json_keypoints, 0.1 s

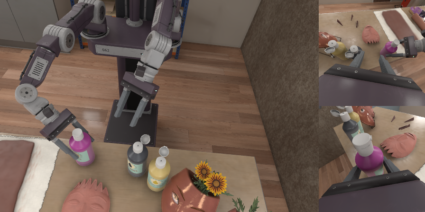R 676 -95 86, 34 70 -62, 90 -44 0, 72. L 628 58 228, 56 -31 -77, -49 -87 0, 54. Camera 1074 141 836, -65 3 -76, -6 99 9
{"right": {"points": [635.4, -180.0, 160.9, 634.5, -75.2, 86.3, 717.6, -115.5, 85.9]}, "left": {"points": [560.9, 95.6, 320.2, 609.7, 25.8, 228.0, 646.0, 90.1, 228.1]}}

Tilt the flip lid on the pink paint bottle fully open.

{"right": {"points": [631.8, -163.1, 165.2, 635.7, -60.4, 90.8, 709.6, -96.2, 90.7]}, "left": {"points": [560.4, 95.9, 320.4, 609.3, 26.0, 228.2, 645.7, 90.2, 228.4]}}
